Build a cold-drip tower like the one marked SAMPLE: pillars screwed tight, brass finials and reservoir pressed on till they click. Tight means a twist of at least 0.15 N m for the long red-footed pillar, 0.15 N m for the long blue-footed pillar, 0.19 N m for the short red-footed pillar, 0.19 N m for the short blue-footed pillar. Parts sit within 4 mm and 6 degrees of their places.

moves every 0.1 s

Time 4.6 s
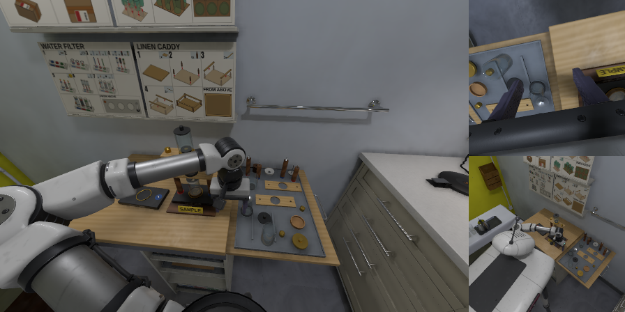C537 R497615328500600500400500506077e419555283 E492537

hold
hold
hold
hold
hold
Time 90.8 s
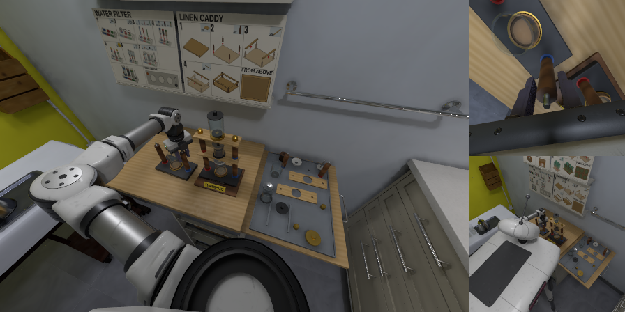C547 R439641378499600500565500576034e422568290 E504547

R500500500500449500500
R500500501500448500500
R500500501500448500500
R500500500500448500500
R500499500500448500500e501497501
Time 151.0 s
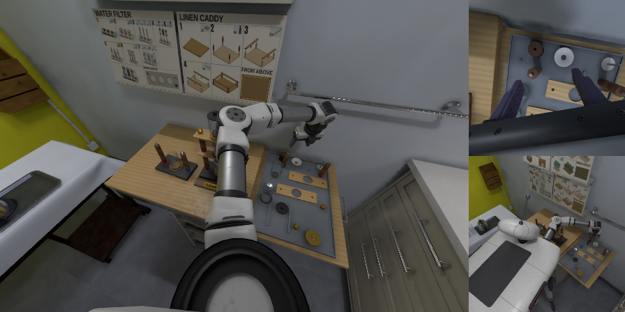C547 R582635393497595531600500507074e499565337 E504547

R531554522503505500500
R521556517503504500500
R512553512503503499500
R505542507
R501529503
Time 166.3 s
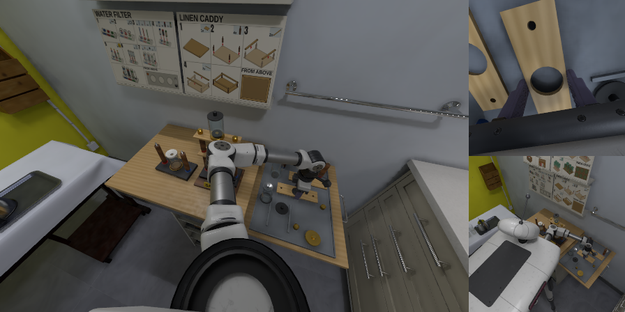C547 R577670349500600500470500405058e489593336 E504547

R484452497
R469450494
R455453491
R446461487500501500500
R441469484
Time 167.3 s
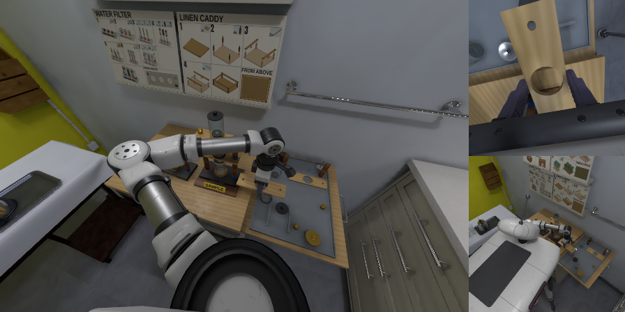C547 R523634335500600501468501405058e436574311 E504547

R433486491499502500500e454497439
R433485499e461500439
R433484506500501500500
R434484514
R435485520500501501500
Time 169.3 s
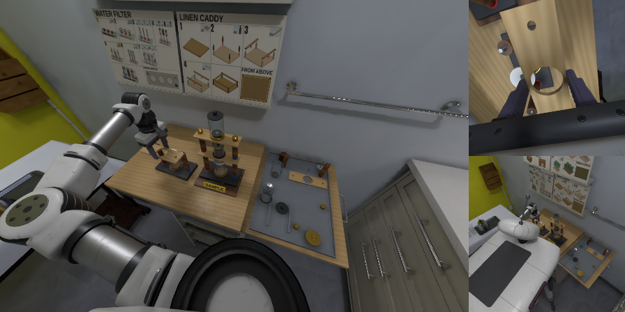C547 R421622369500600500462500407058e417572279 E504547

R501502521
R502504529
R501504531
R501506526500500501500
R501509518
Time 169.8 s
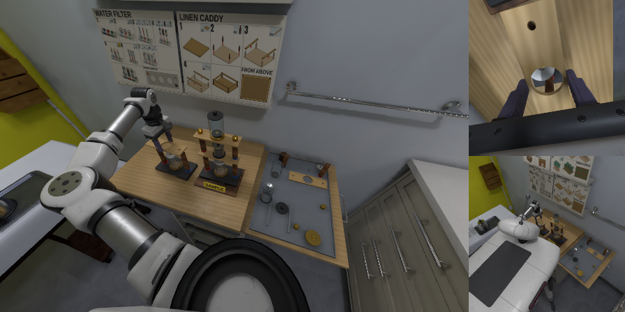C547 R422624383500600500462500407058e423573293 E504547

R500510509
R500509502
R500508500
R500509500
R500509500
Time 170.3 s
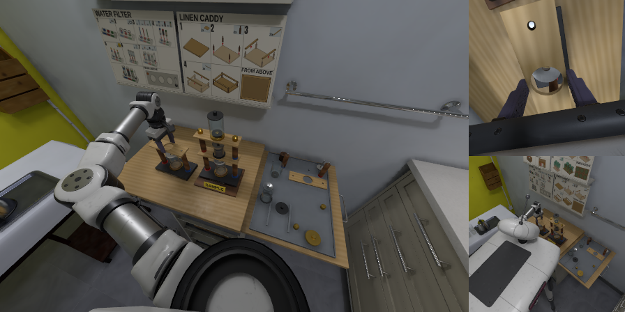C547 R422630385500600500462500407058e424575295 E504547

R500508500
R500505500
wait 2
R500501500
R500500500500500500515
hold
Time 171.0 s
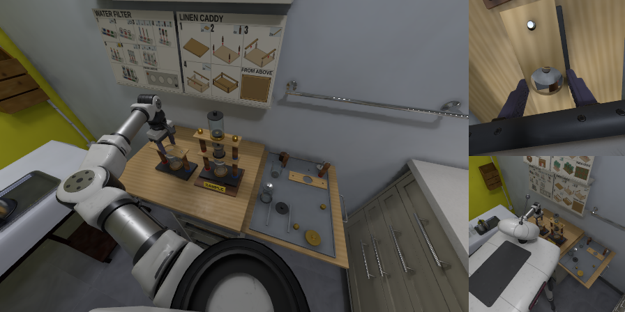C547 R422632385500600500462500407058e424576295 E504547

hold
hold
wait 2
R500499500
R500492500
R502483500
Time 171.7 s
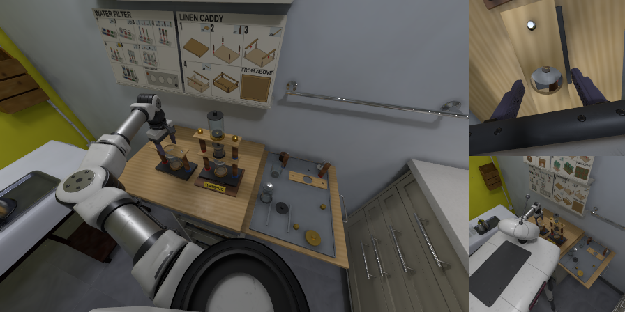C547 R422630385500600500462500407073e424575295 E504547

R508476499
R516471499500500500495
R527463498500502500500
R538457498500504500500
R543452497500505500500
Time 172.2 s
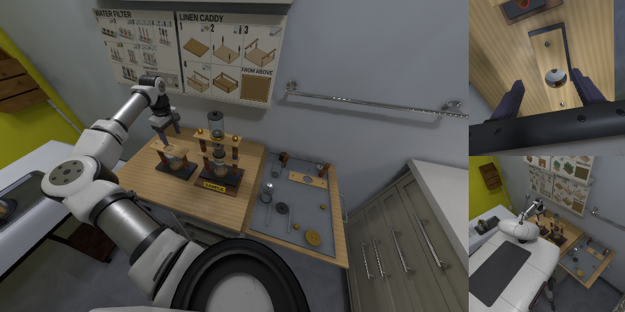C547 R433612384499600500460500408072e425566295 E504547

R545451496500506500500
R545451496500507500495e512467506
R546452497499508499500e516465508
R546452497499508499495e517471509
R547453497500508499500
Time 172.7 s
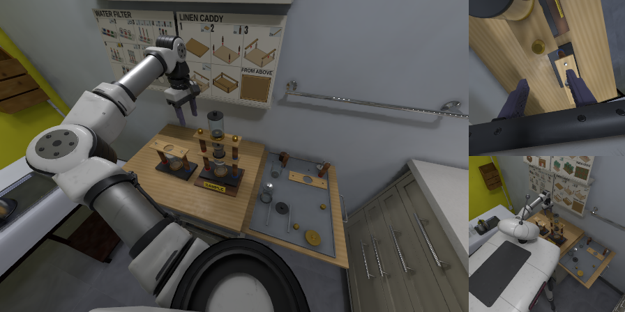C547 R458586382499600501448500415058e432550299 E504547

R549456496500509500495
R552460495500509500500
R557470495500510500495
R562482495499510500500
R565497496499510499495
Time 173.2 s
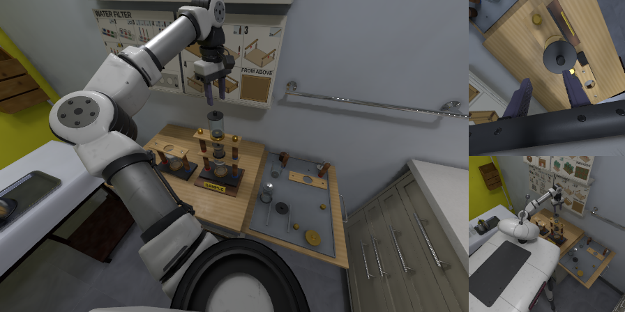C547 R488567380499600501434500425048e444540307 E504547

R565509496500510499500
R563519496500510500500
R561524497500510500500
R560528497500511499500
R559531498500511499500
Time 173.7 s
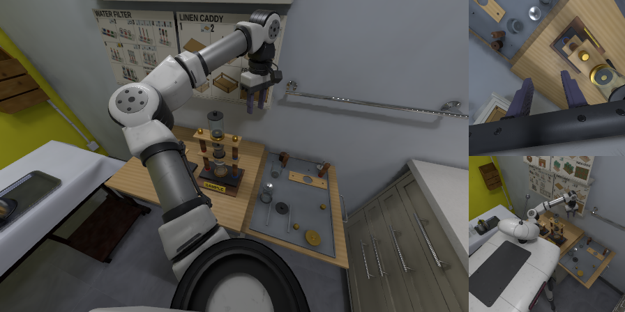C547 R522577378500600500420500440043e458543319 E504547

R559532498500510500500
R558533498500510500500
R557534498500510499500
R556535498500510499500
R556536499500509500500
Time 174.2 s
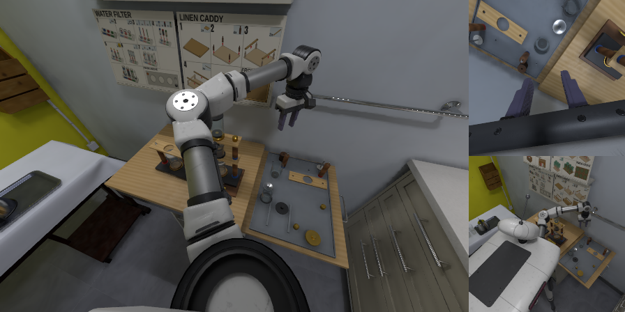C547 R554596376500600500410500456043e477551331 E504547

R557536499501509500500
R556536499501509499500
R556536500500508499500
R556536501500508499500
R556536501501507500500
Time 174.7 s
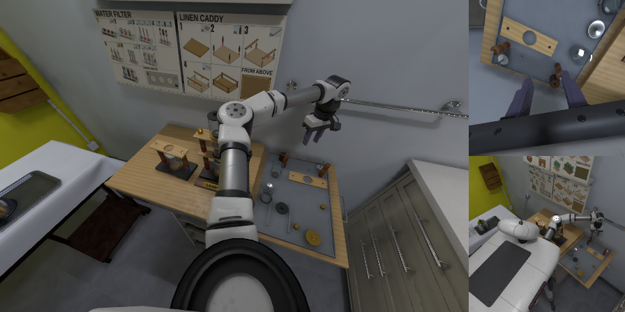C547 R585616376500600499404500471043e504562337 E504547

R555537501501507500500
R554537501501506499500
R550537501501505499500
R544535501
R532529502501502500500
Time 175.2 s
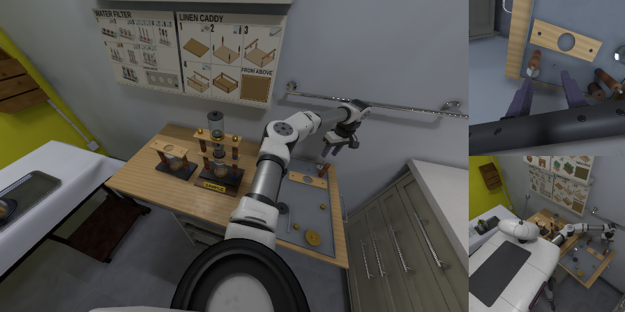C547 R613636376500600500402500481043e534574332 E504547

R519521502
R508511502
hold
hold
hold
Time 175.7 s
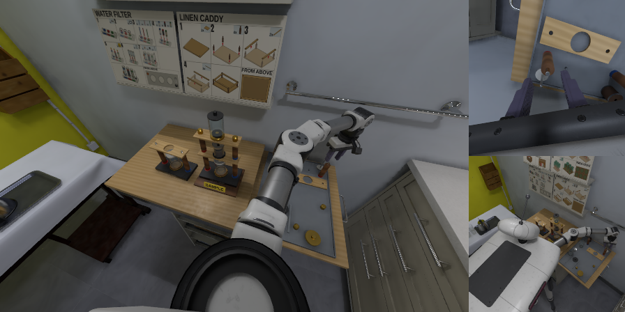C547 R618642376500600500402500482043e541578329 E504547

hold
hold
R499510500
R498522499
R499532499
R500536500
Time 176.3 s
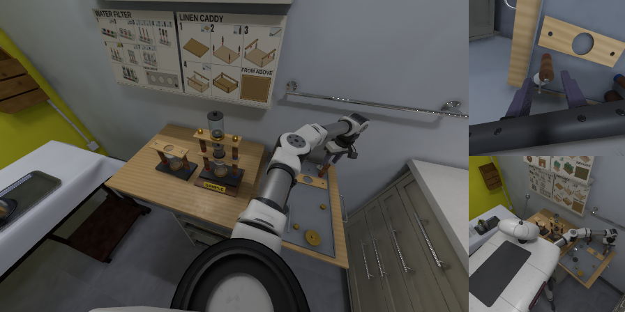C547 R618650376500600500402500482043e541582329 E504547

R500531500
R500522500500500500496
R500511500
hold
hold
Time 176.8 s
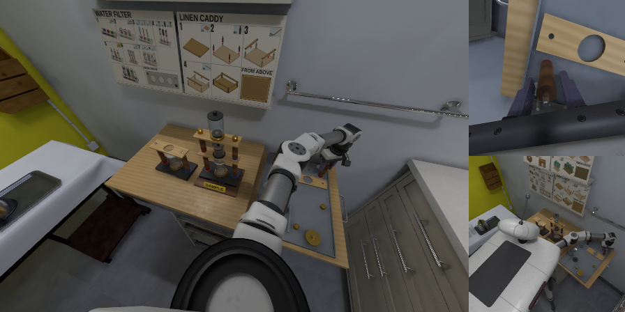C547 R618660376500600500402500482039e542587328 E504547

R500500500500500500496
hold
R500500499500500500496
hold
R500499500500500500496
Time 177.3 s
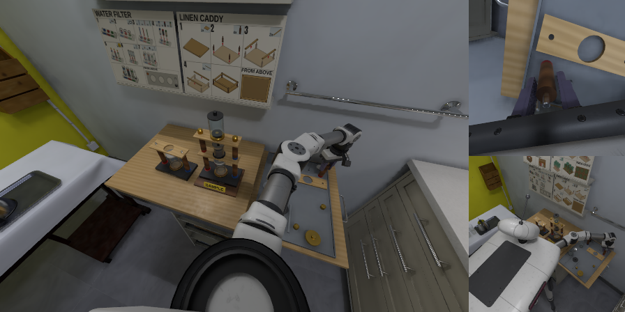C547 R618660376500600500402500482031e542587328 E504547

hold
R500500500500500499496
hold
R500500500500500500496
hold
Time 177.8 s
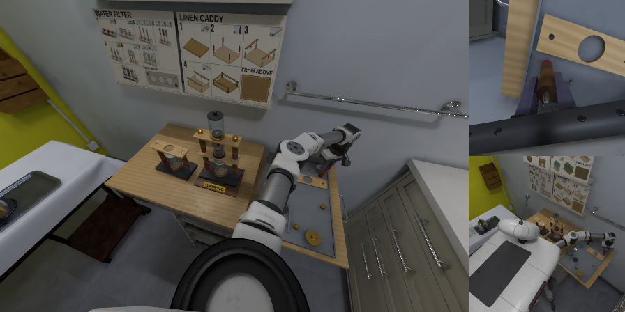C547 R618660376500600500402500482024e542587328 E504547

R500500500500500500496
hold
hold
R500490500
R499480500
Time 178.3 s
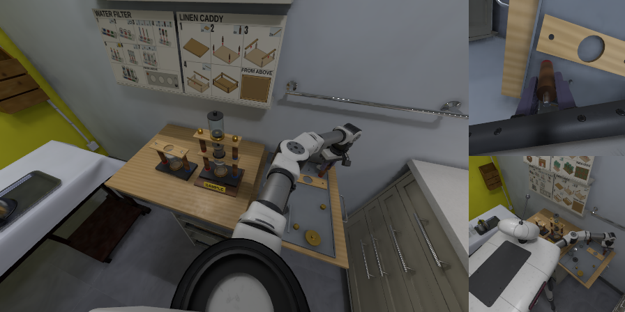C547 R618658376500600500402500482024e541586329 E504547

R492477498
R481480495499499500500
R467478491499492500500
R455474486499484500500
R447471483499477501500
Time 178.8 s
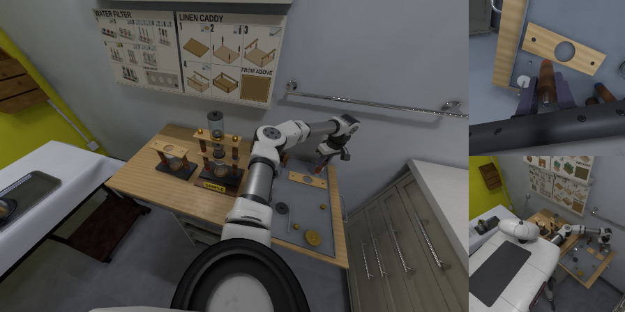C547 R604645372501600501405501470024e521578336 E504547

R443471482499472501500
R442472482499468500500
R442472482499466500500
R442472482498463501500
R442472481498461501500
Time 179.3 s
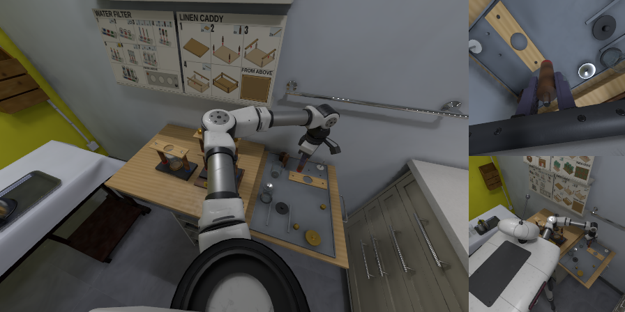C547 R573630363501600501438501421024e487566336 E504547

R442473481499459501500
R442473482499458500500
R441473482499457500500
R441473483499456500500
R441474484499455501500
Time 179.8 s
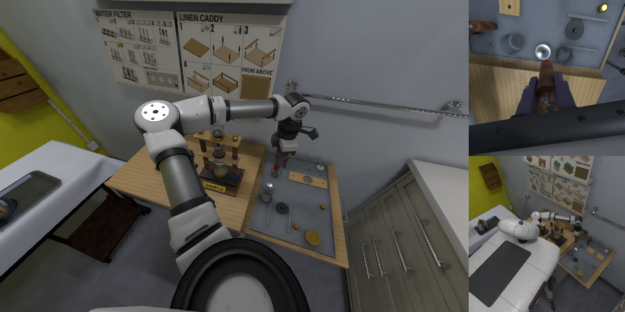C547 R541616353501600501512501401024e456553322 E504547

R441474485499455501500e453489460
R440475488499456500500e454495457
R438476492499456500500e459489452
R437477496499456500500e465492453
R437478500499457500500e469502457
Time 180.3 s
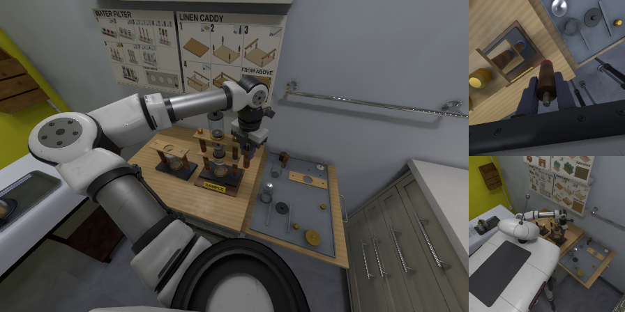C547 R508602347500600500581500442024e432547298 E504547

R437481506499458500500e475501460
R437483512499459501500e483494464
R437486517500461501500
R438489521500462501500
R439493526500464501500
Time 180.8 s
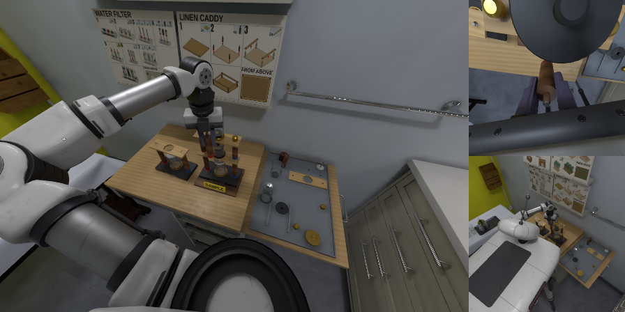C547 R474594354500600500599500514024e423545280 E504547

R439496529500466501500
R440499530500468500500
R441502531501470500500
R442506533501472501500
R443508534500474501500
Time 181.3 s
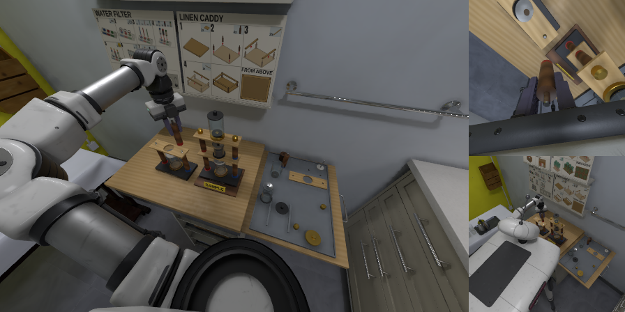C547 R442594370501600500574500567024e424545282 E504547

R443510535500477501500
R443512534501479501500
R447514532501483501500
R454515529501488501500
R467515522501494501500
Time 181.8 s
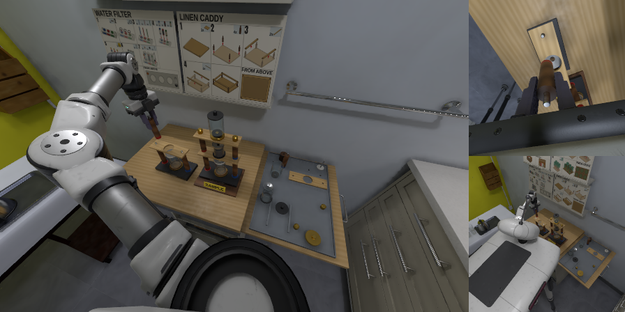C547 R413600387501600500546500589024e431553300 E504547

R479514514
R490509507
R497503503500500501500
hold
hold
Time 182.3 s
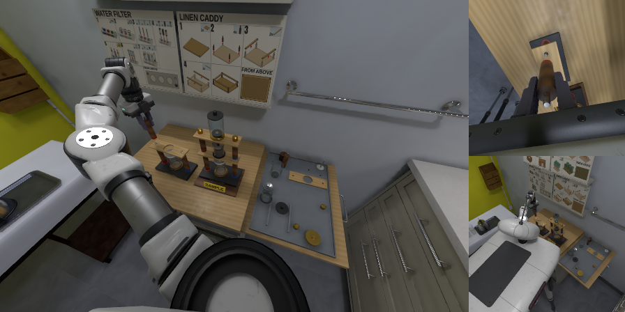C547 R407604391500600500544500590024e435557305 E504547

R496508503
R493515505501500501500
R495519504
R497517501
R499516500
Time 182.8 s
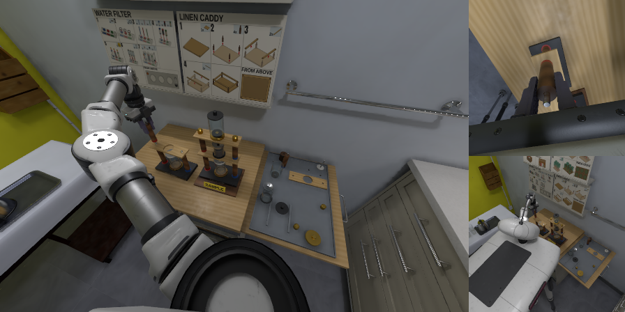C547 R405611392499600501544500590024e434560306 E504547

R500513500
R500507500
hold
hold
R500503501500523500505
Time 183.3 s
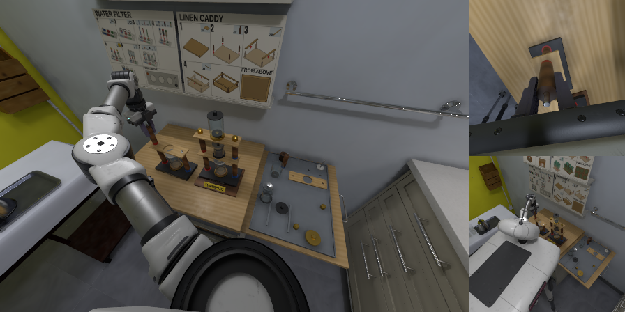C547 R405614392499600501544500590024e434562306 E504547

R500504500500546500500
R500504500500555500500
R499504500500556500500
R499504501500556500500
R499504501500556500500
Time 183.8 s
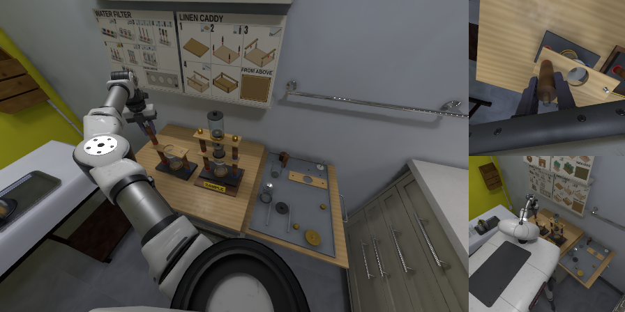C547 R405614392500600500599500516024e434563307 E504547

R500504501500556501500
R500504500500556501500
R499504501500556500500
R499504501500556500500
R499504501500556500500
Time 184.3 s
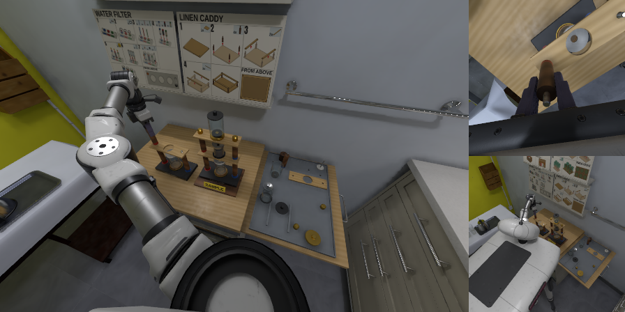C547 R405614392500600500564500423024e434564307 E504547

R499504501500555500500
R500504501500555501500
R500504501500556501500
R499504501500556500500
R499504501500556500500
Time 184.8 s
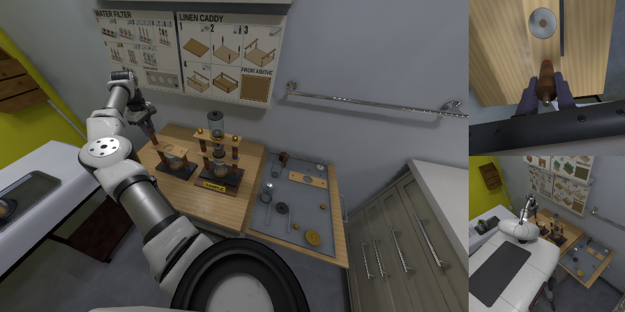C547 R405614392500600500466500406024e434565308 E504547

R500504501500556501500
R500504501500552501500
R500504501500533501500
hold
hold
